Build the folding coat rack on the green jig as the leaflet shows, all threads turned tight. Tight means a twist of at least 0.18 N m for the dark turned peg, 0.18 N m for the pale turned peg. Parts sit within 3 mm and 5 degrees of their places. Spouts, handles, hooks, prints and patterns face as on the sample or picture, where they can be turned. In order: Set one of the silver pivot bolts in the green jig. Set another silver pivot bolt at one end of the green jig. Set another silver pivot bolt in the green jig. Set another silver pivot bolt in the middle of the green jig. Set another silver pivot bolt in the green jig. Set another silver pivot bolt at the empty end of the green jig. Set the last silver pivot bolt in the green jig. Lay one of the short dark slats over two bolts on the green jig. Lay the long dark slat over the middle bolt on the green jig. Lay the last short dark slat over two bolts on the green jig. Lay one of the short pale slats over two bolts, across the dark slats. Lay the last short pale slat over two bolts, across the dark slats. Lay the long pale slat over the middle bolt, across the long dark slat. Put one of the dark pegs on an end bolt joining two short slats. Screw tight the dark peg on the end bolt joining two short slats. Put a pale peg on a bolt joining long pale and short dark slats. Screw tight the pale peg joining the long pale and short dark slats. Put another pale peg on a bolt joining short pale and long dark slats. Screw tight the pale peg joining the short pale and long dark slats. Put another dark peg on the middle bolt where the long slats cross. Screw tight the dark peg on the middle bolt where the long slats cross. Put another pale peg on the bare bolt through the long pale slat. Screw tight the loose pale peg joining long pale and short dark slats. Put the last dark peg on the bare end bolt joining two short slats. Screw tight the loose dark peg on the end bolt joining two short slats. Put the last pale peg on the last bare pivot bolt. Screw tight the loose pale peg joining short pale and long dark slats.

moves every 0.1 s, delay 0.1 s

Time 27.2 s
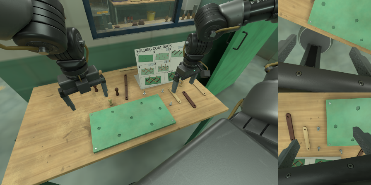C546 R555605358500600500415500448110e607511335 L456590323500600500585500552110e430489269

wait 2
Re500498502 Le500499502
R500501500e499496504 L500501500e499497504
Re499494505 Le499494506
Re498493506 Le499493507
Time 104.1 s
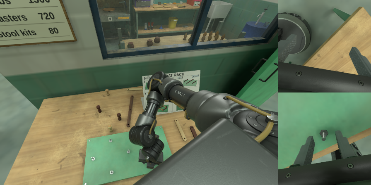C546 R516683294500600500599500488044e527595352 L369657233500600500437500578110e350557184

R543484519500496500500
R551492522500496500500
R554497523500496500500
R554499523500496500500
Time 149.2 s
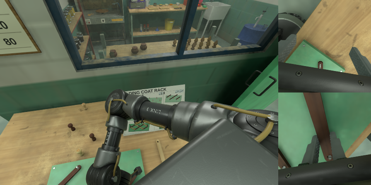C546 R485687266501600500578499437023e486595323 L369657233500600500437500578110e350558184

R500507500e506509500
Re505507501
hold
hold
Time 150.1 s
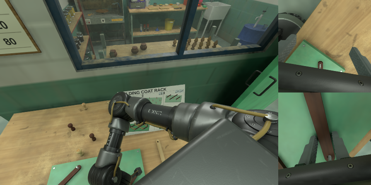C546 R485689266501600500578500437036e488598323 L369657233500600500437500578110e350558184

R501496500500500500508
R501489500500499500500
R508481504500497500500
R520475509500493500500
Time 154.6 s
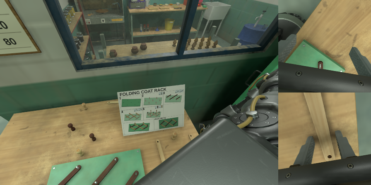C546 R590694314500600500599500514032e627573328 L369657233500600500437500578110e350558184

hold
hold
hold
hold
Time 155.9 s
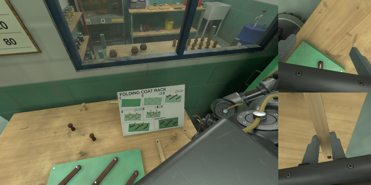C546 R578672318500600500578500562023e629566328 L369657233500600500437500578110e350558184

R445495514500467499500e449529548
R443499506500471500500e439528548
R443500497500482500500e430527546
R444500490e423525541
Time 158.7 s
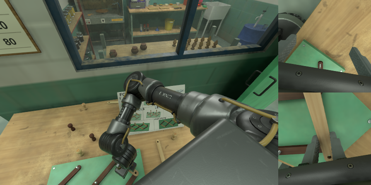C546 R487682288500600500550500587023e502588342 L369657233500600500437500578110e350558184

R500503500
hold
hold
hold
R500505500
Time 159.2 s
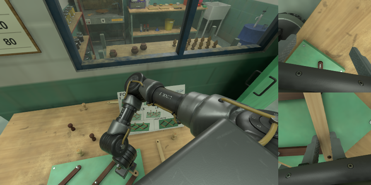C546 R488684288500600500550500586023e502589342 L369657233500600500437500578110e350558184

R500509500
R501510500
R501507500
R500504500
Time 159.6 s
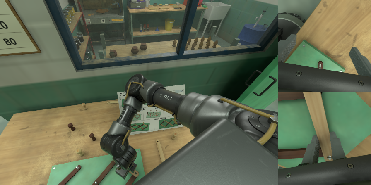C546 R488686288500600500550500587023e503592341 L369657233500600500437500578110e350558184

hold
hold
R500500500500500500513
hold
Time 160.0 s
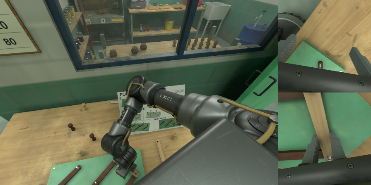C546 R488688288500600500550500587023e504592341 L369657233500600500437500578110e350558184

hold
hold
hold
hold
R501499500500500500508
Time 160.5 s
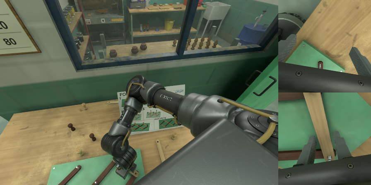C546 R488688288500600500550500587036e504592341 L369657233500600500437500578110e350558184

R501493500500501500500
R503486501500503500500
R513481504500509500500
R526480509500516500500
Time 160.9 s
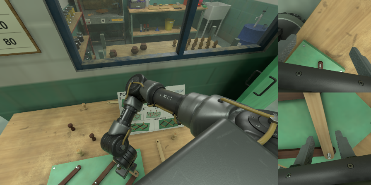C546 R489684288500600500553500585044e504589343 L369657233500600500437500578110e350558184

R538484514500521500500e523489520
R547491517500523500500
R552496519500525499500
R552499518500525499500
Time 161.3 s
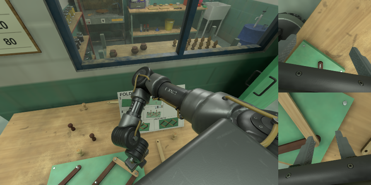C546 R502678293499600500573500569044e512587349 L369657233500600500437500578110e350558184

R551501518500524500500
R550502518500524500500
R545504516500522500500e576506511
R539506514500519500500e575507504
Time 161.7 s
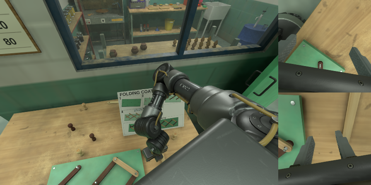C546 R525678301500600500594500535044e545589358 L369657233500600500437500578110e350557184

R527508509500514500500e557507499
R516508506500509500500
R506505503
hold
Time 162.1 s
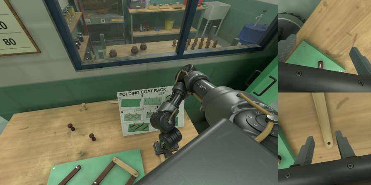C546 R535681305500600500598500519044e560591358 L369657233500600500437500578110e350558184

hold
R500500499
hold
R501504499
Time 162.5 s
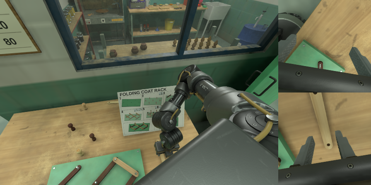C546 R536682305500600500598500518044e563591358 L369657233500600500437500578110e350558184

R500511499500501499500
R499519499
R499525499500500500500
R501524500
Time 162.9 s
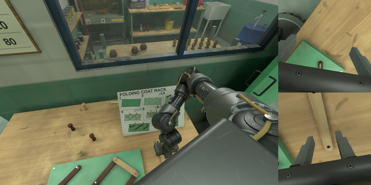C546 R535686305501600500599499517044e564594356 L369657233500600500437500578110e350558184

R501519500
R501512501
R500505500
hold
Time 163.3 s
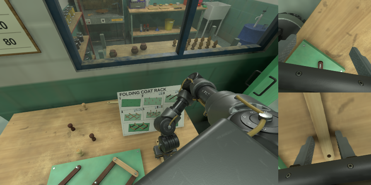C546 R536694305500600500598500518044e568599353 L369657233500600500437500578110e350558184

hold
R500500500500500500460
R500500500500500500460
R500500500500500500460
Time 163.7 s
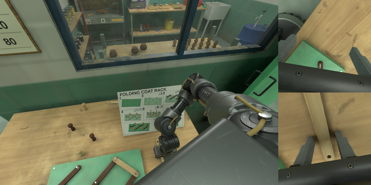C546 R536694305500600500598500518044e569599353 L369657233500600500437500578110e350558184

R500500500500500500460
hold
hold
hold
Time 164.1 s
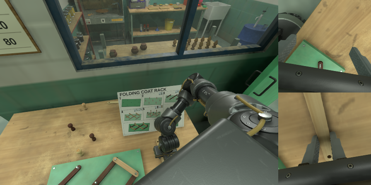C546 R536694304500600500598500518023e568599353 L369657233500600500437500578110e350558184

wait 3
R500493500
R498484500500499500500
R494473499500497500500
R488466498500496500500e461479513
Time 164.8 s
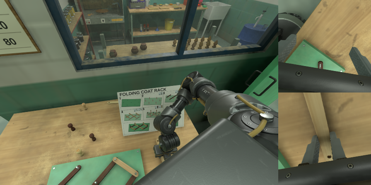C546 R535690304500600500598500518023e567597354 L369657233500600500437500578110e350558184

R476463497500496499500
R465467496500495499500
R455475495500494499500
R449484494500494499500
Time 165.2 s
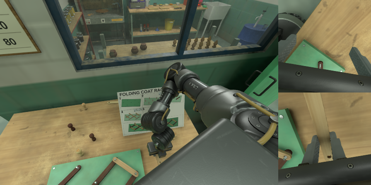C546 R524676303500600500597500525023e546588359 L369657233500600500437500578110e350558184

R447492493500495500500
R447497493500495500500
R446500493500495501500
R445500494500495501500e461493485
